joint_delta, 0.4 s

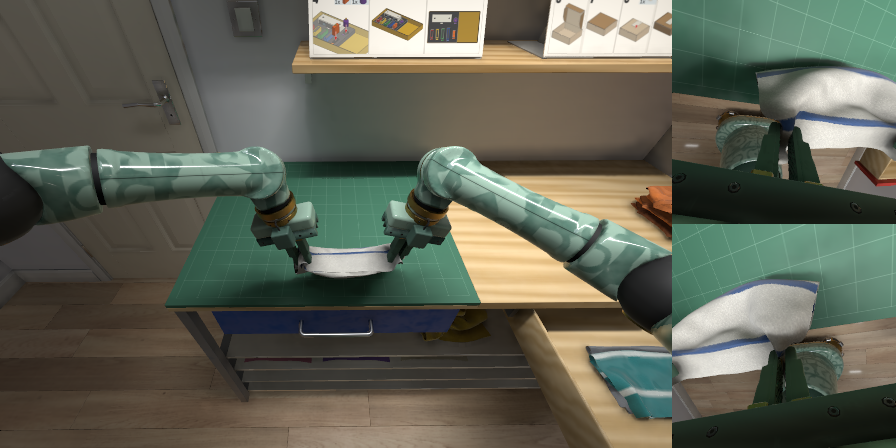R joints 72 30 -67 86 109 -105 84, 535 -121 924, 0 25 -97, -1 -97 -25, 6. L joints 98 24 -107 83 122 -73 77, 531 69 923, 0 -24 -97, 2 -97 24, 11. Torso joints 329. Base. Head 0 43. Camera 153 0 1371, 73 0 -68, 0 -100 0

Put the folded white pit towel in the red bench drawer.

R474602500647521508540500 L518499485611456533601497 B500500500 E500500
